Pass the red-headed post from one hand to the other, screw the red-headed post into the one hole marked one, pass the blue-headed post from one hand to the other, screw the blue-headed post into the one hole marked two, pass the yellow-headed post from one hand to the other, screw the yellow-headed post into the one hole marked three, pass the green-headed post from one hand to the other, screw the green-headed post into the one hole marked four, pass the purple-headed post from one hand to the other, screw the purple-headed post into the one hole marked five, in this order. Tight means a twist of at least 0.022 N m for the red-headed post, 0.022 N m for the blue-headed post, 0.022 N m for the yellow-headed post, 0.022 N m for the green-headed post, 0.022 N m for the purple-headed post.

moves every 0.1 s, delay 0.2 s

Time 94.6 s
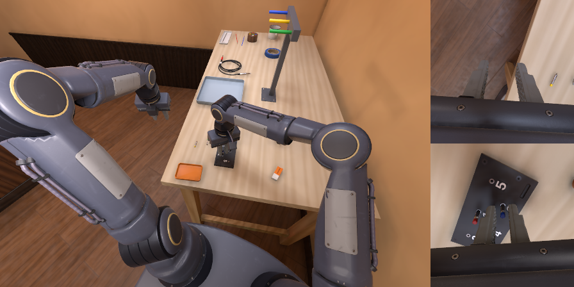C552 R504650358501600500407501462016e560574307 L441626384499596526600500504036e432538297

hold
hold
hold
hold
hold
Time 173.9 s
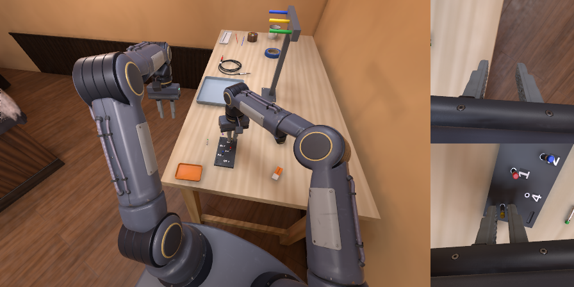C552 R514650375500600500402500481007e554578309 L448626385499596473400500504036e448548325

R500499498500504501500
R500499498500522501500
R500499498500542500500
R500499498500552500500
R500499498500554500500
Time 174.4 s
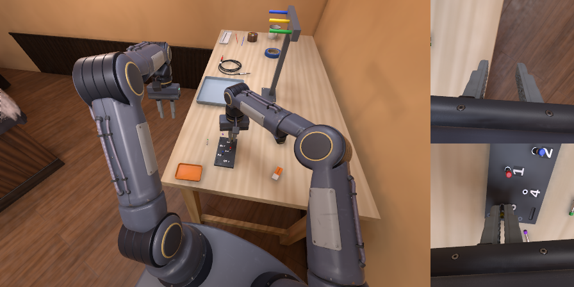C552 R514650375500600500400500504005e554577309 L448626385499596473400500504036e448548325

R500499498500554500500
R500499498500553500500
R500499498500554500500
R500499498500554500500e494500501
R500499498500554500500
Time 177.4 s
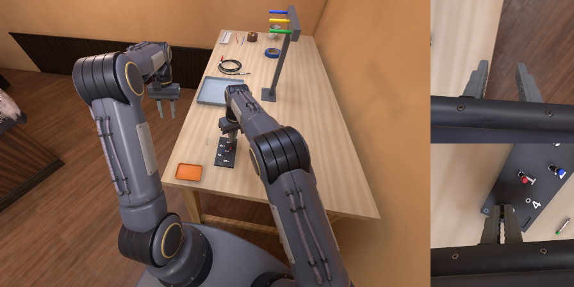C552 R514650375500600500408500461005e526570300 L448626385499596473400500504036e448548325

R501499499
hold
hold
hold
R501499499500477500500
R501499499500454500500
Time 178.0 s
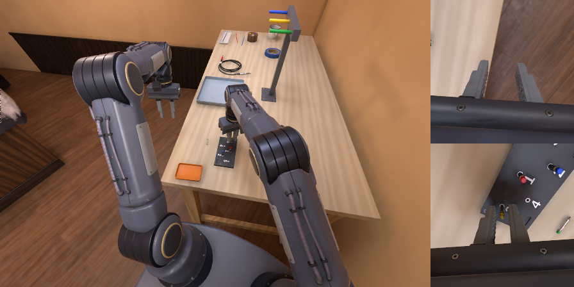C552 R514650375500600500408500462016e526570300 L448626385499596473400500504036e448548325

R501499499500446500500
R500499499500447500500
R500499499500446500500
R500499498500446500500
R501500498500446500500
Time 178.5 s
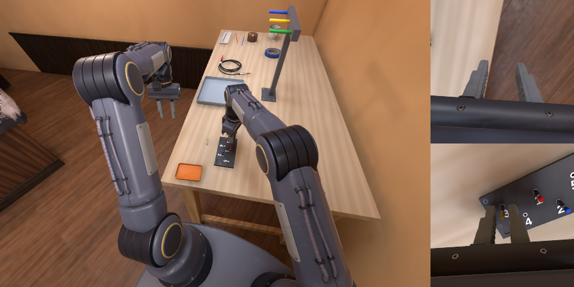C552 R514650375500600500458500409016e530570301 L448626385499596473400500504036e448548325

R501500499500446501500
R500499499500446501500
R500498499500446500500
R500499498500446500500
R501500498500447500500
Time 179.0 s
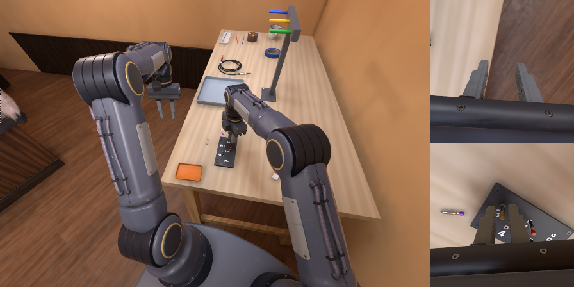C552 R514650375500600500555500416016e536570303 L448626385499596473400500504036e448548325

R501499499500447500500
R500499499500447500500
R500500499500447500500
R501500498500446500500
R501499498500446500500
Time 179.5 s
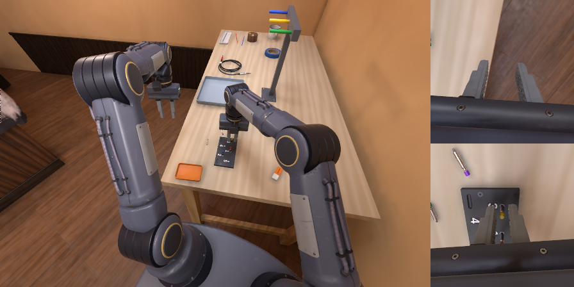C552 R514650375500600500600500502016e541571304 L448626385499596473400500504036e448548325

R500499499500447500500
R500499499500447500500
R500499499500446500500
R501499499500446500500
R501499499500446500500
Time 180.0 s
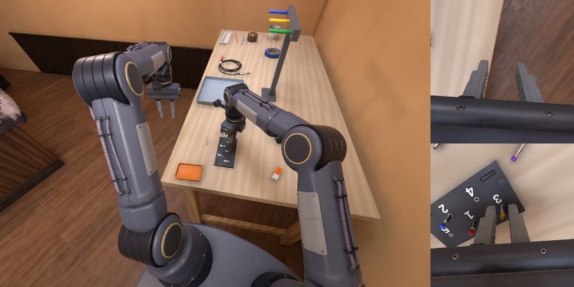C552 R514650375500600500551500586016e545572306 L448626385499596473400500504036e448548325

R500499498500446500500
R500499498500446500500
R500499499500446501500
R500499499500446501500
R501500499500447500500
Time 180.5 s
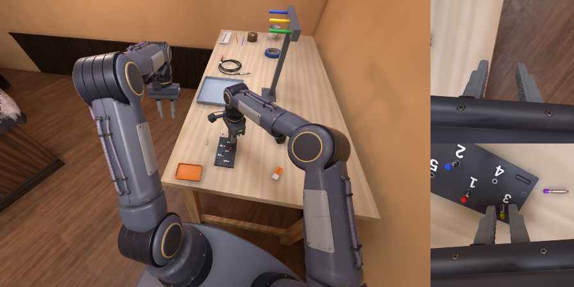C552 R514650375501600500455500589016e549574307 L448626385499596473400500504036e448548325

R500500498500446500500
R501499499500446500500
R501499499500450500500
R500499499501468500500
hold
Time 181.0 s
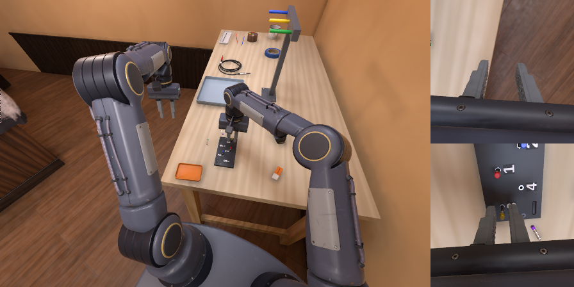C552 R514650375500600500400500509016e553577309 L448626385499596473400500504036e448548325

R501499499500498500500
R501499499500500500484
R500499499
hold
hold
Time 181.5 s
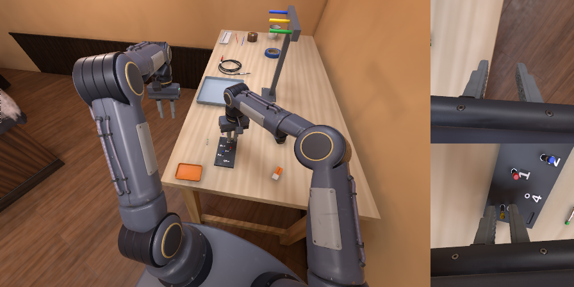C552 R514650375500600500402500480016e554578309 L448626385499596473400500504036e448548325

hold
hold
R500499499500504500500
R500499499500522500500
R500499499500542500500
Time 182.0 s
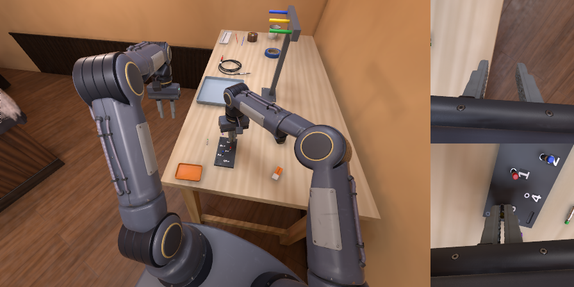C552 R514650375500600500402500481005e554578309 L448626385499596473400500504036e448548325

R500499498500551500500
R500499498501555500500
R500499498500554500500
R500499499500554500500
R500499499500553500500e495499500
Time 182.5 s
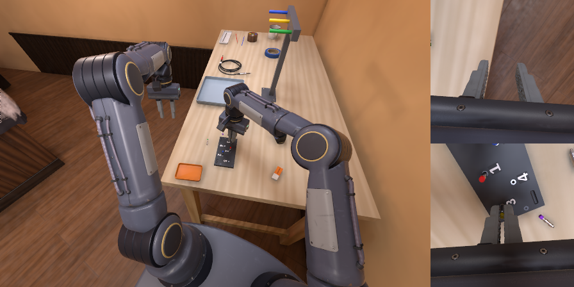C552 R514650375500600500420500560005e551576308 L448626385499596473400500504036e448548325

R500499499500554500500
R500499499500554500500
R500499498500553500500
R500499498501554500500
R500499498500553500500
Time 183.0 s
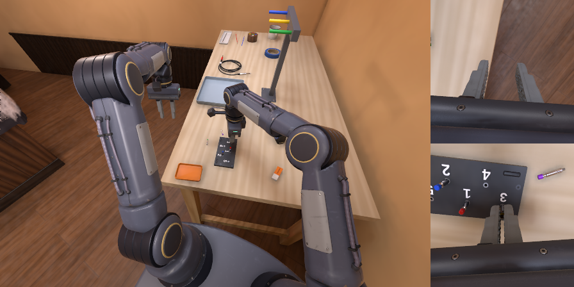C552 R513651375500600500508500600005e548574307 L448626385499596473400500504036e448548325

R500499499500554500500
R500499499500553500500
R500499498500553500500
R500499498500554500500
R500499498500554500500
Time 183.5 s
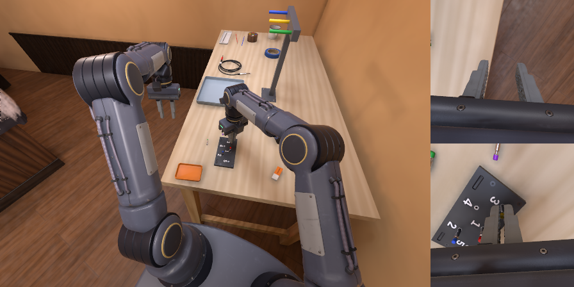C552 R514651375500600500589500547005e543572305 L448626385499596473400500504036e448548325

R500499498500553500500
R500499498500553500500
R500499498500554500500
R500499498500554500500
R500499498500555500500
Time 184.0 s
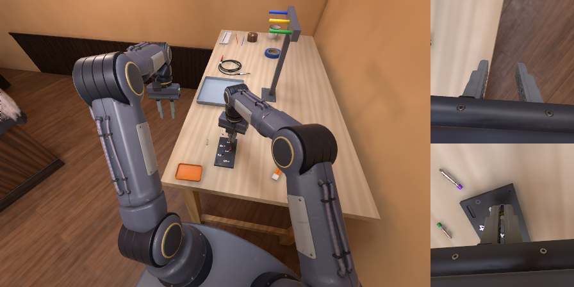C552 R514651375500600500586500450005e538570304 L448626385499596473400500504036e448548325

R500499498500553500500
R500499498500553500500
R500499498500554500500
R500499498500553500500
R500499498500554500500
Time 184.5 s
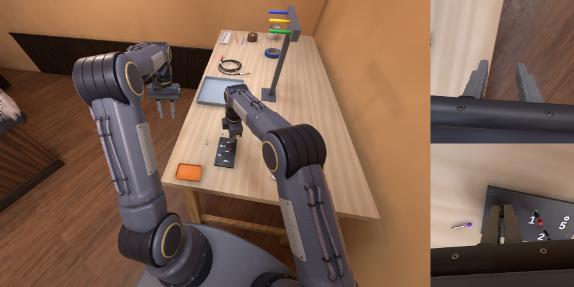C552 R514651375500600500502500400005e533570302 L448626385499596473400500504036e448548325

R500499498500554500500
R500499498500553500500
R500499498500549500511
R500499499500532500500
R500499499500512500500
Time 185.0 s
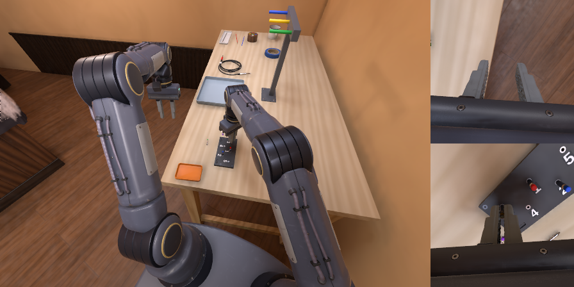C552 R514651375500600500417500444005e527570300 L448626385499596473400500504036e448548325

hold
hold
hold
hold
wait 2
R501499498500478500500
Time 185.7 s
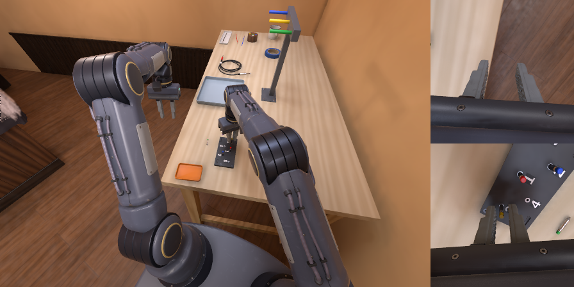C552 R513651375500600500408500461016e525571300 L448626385499596473400500504036e448548325

R501499498500455500500
R501499499500446500500
R500499499500446501500
R500499499500446501500
R501500499500447500500
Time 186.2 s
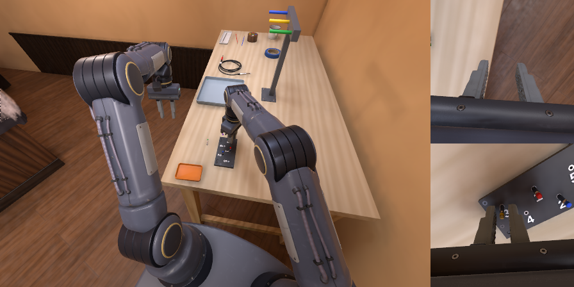C552 R513651375500600500450500414016e528570301 L448626385499596473400500504036e448548325

R501499498500446500500
R501499498500447500500
R500499499500447500500
R500499499500446500500
R500499499500447500500
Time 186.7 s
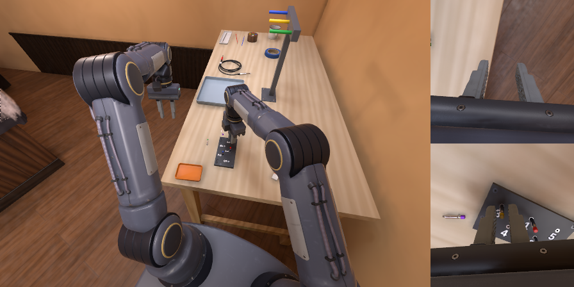C552 R514651375500600500546500411016e534570302 L448626385499596473400500504036e448548325

R501499499500446500500
R501499499500446500500
R501499498500447500500
R500500498500446500500
R500500499500446500500
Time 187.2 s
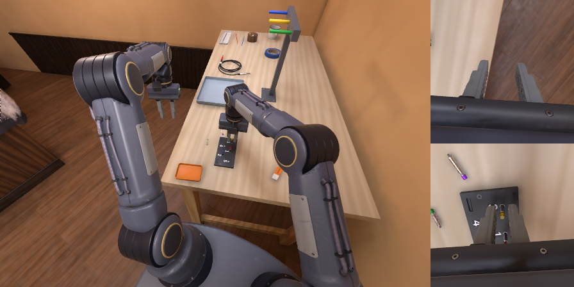C552 R514651375500600500600500492016e540571304 L448626385499596473400500504036e448548325

R501499499500447500500
R500499499500446500500
R500499498500447500500
R500499498500446500500
R501499499500446500500
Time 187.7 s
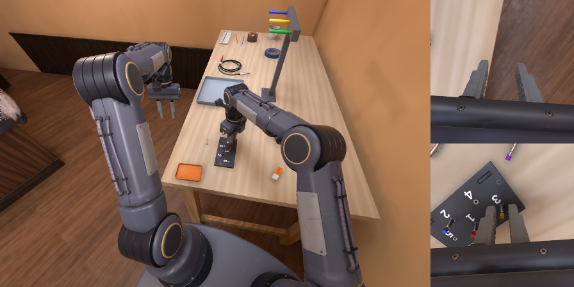C552 R513651375500600500560500580016e544572306 L448626385499596473400500504036e448548325

R501500499500446500500
R500499499500446500500
R500499499500447500500
R500499499500447500500
R501499498500447500500
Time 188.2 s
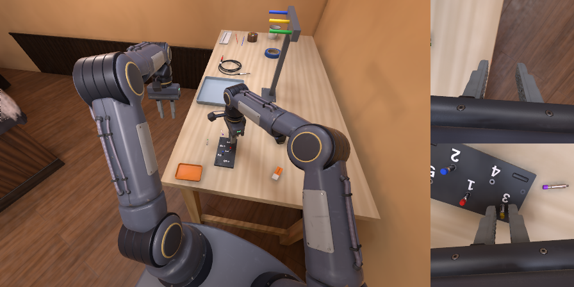C552 R513651375500600500463500593016e549574307 L448626385499596473400500504036e448548325

R501499499500447501500
R500499499500446501500
R500500499500447500500
R500500498500450500500
R500499499500469500500
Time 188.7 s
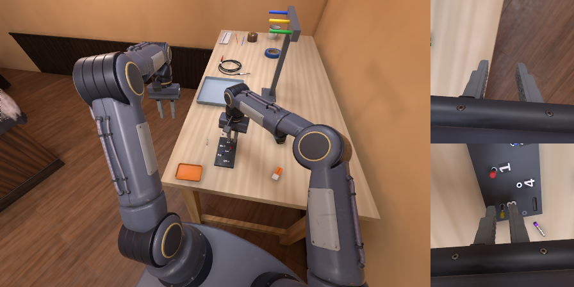C552 R514651375500600500402500519016e553577308 L448626385499596473400500504036e448548325

R501499499500489500500
hold
R501499498501500500484
hold
hold
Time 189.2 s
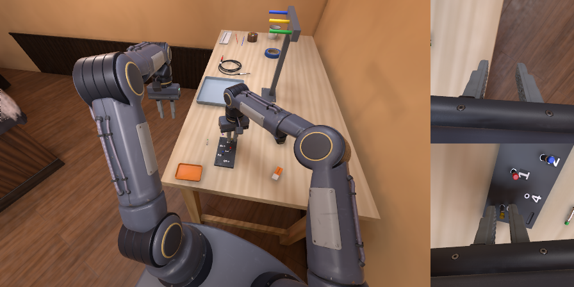C552 R514651375500600500402500480016e554578309 L448626385499596473400500504036e448548325

hold
hold
hold
R500499499500504500500
R500499499500523500500
R500499499500543500500
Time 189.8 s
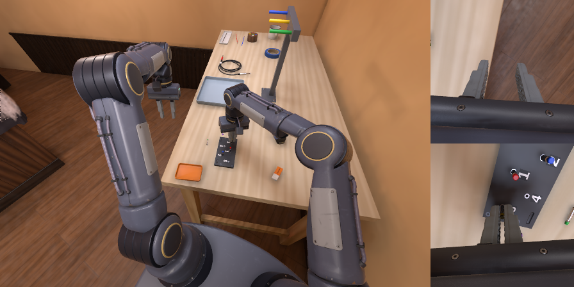C552 R514651375500600500402500480005e554578309 L448626385499596473400500504036e448548325

R500500499500552500500e495500499
R500500499500552500500
R501500499500553500500
R501500499500553500500
R501500499500554500500
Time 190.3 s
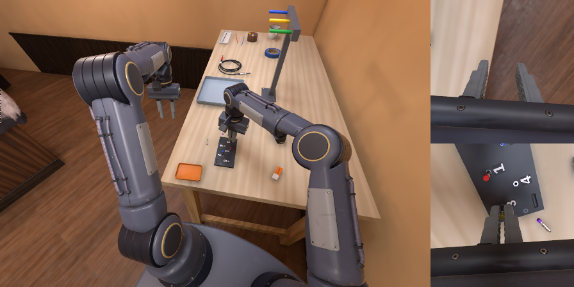C552 R514650375500600500414500551005e552576308 L448626385499596473400500504036e448548325

R501499499500554500500
R501500499500553499500
R501500499500554499500
R501500498500553500500
R501500498500553500500
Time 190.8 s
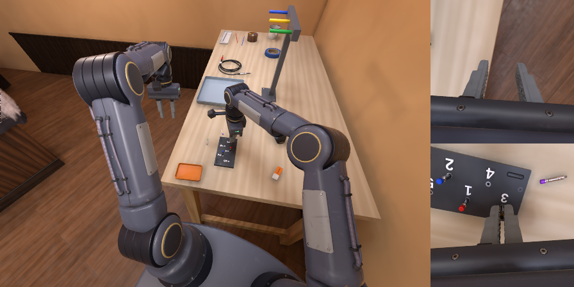C552 R513650375500600500497500600005e548574307 L448626385499596473400500504036e448548325

R501500498500554499500
R501500498500554499500
R501500498500554500500
R501500498500553500500
R500500498500554500500
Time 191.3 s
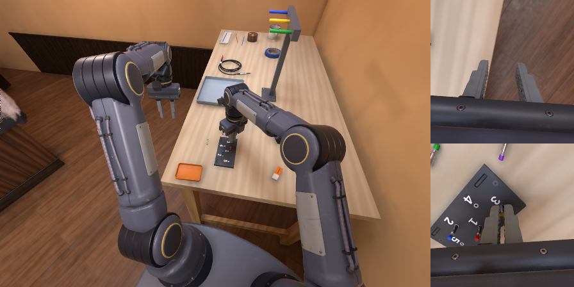C552 R514650375500600500583500555005e543571305 L448626385499596473400500504036e448548325

R500500498500553500500
R500500498500553500500
R500500498500553500500
R500500498500553500500
R500500498500554500500
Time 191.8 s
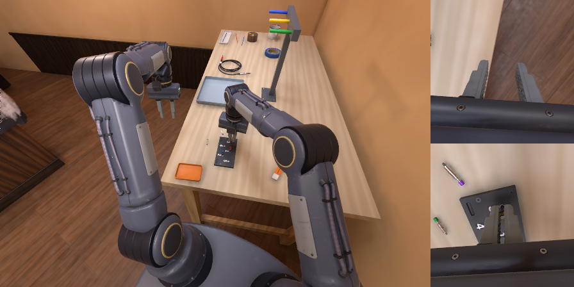C552 R514650375500600500591500459005e538570303 L448626385499596473400500504036e448548325

R500500498500554500500
R500500498500553500500
R500500498500553500500
R500500498500550500511
R500499499500531500500
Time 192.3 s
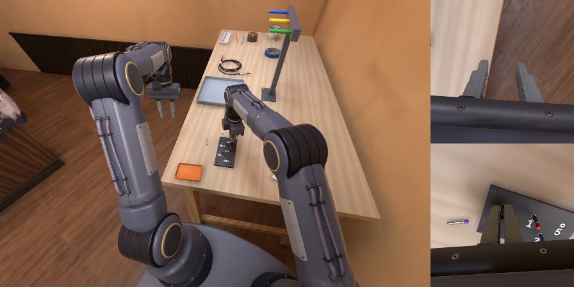C552 R514650375500600500515500401005e533569302 L448626385499596473400500504036e448548325

R500499499500512500500
hold
hold
hold
hold
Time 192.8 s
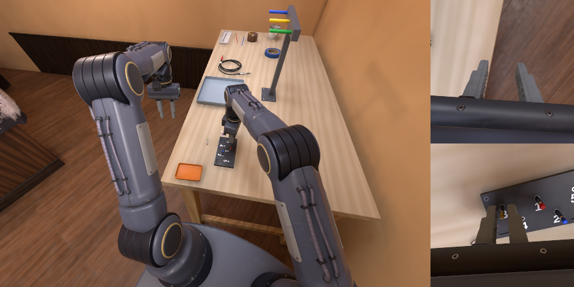C552 R514650375500600500466500406016e530570301 L448626385499596473400500504036e448548325

hold
R500499499500488500500
R500499498500476500500
R501500498500473500500
R501500499500471500500
R501499499500460501500
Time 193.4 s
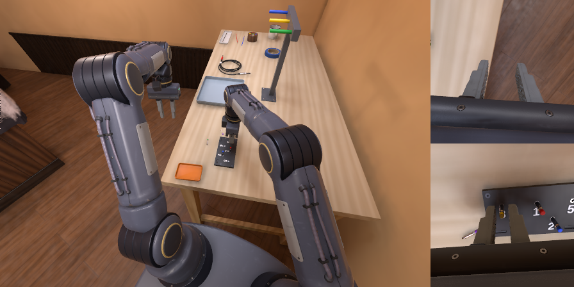C552 R513650375500600500488500401016e531570301 L448626385499596473400500504036e448548325

R501498499500450501500
R501499499500446500500
R500499499500445500500
R500499499500445500500
R501499499500445500500
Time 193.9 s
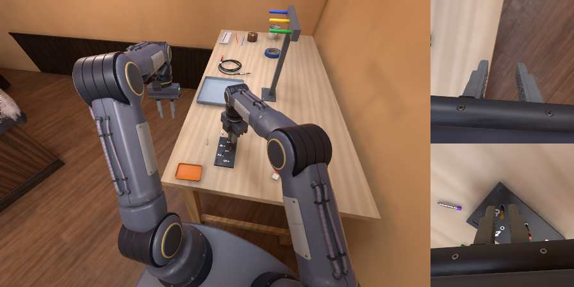C552 R514651375500600500567500426016e535570303 L448626385499596473400500504036e448548325

R500499498500444500500
R500499498500446500500
R500500499500446500500
R501500499500445500500
R501500498500444500500
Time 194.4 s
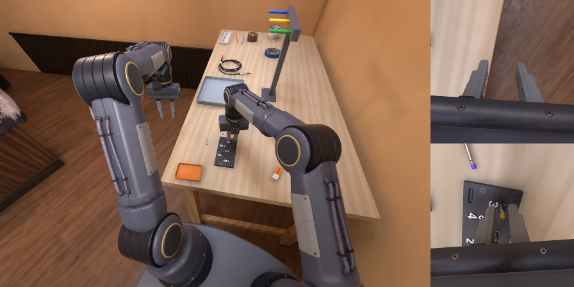C552 R513650375500600500598500520016e541571304 L448626385499596473400500504036e448548325

R500499498500449501500
R500499499500468500500
R500499499500488500500
hold
R501499499500501500484
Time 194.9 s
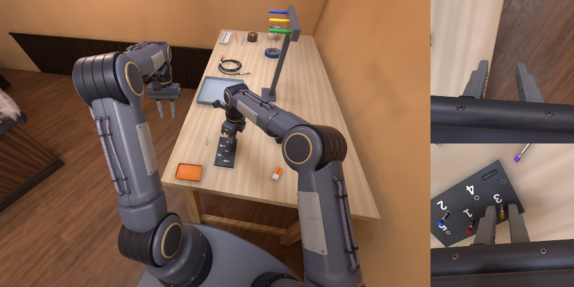C552 R513651375500600500553500585016e545572306 L448626385499596473400500504036e448548325

hold
hold
hold
hold
hold
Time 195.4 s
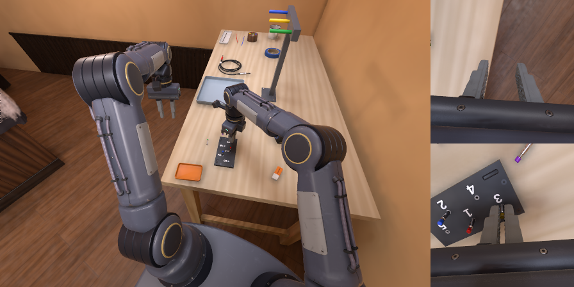C552 R514651375500600499553500585006e545572306 L448626385499596473400500504036e448548325

R500499499500503500500
R500499499500517500500
R500499498501532500500
R500499498501540500500
R500499499500542500500
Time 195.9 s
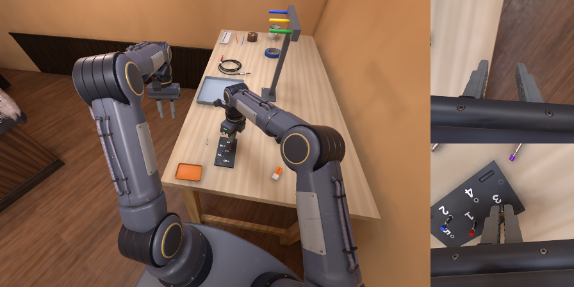C552 R514651375500600499567500574005e544572306 L448626385499596473400500504036e448548325

R500499499500541501500
R500499498500542500500
R500499498500542500500
R500499498500539500500
R500499499500524500500
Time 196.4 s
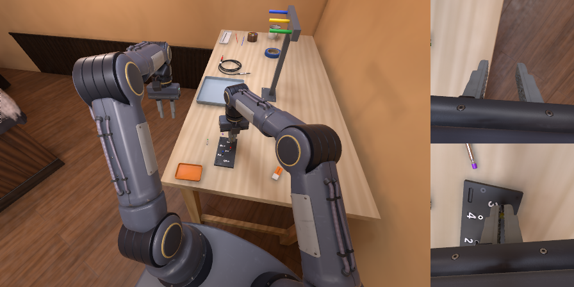C552 R514651375500600500600500505005e541571304 L448626385499596473400500504036e448548325

R500499499500509500500
hold
hold
R501499499501500500511
hold
hold
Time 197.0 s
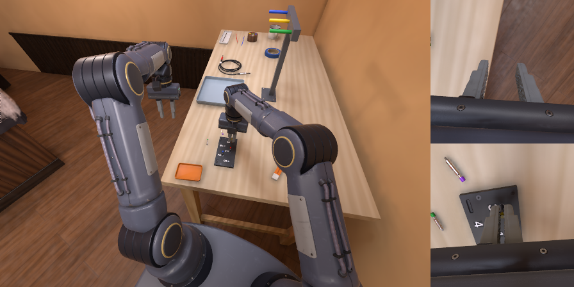C552 R514651375500600499597500476005e539570304 L448626385499596473400500504036e448548325

hold
R500497499 L503500498
R500487499 L517504494
R501477498500500501500 L532509490
R504471496500500504500 L542512488
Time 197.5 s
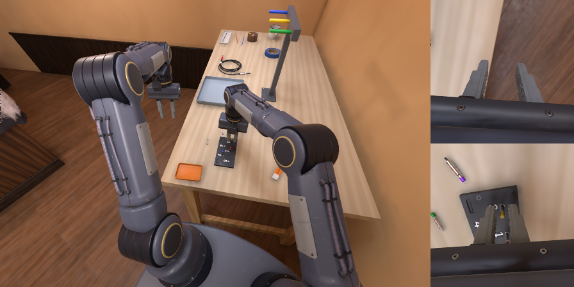C552 R514650375500600500597500476016e539570304 L448626385499596473400500504036e448548325

R507471494501500507500 L544513488
R511474491503500511500 L544513487
R514475488504500515500 L544513487
R516476486505500517500 L543513488
R516476486505500518500 L538516489
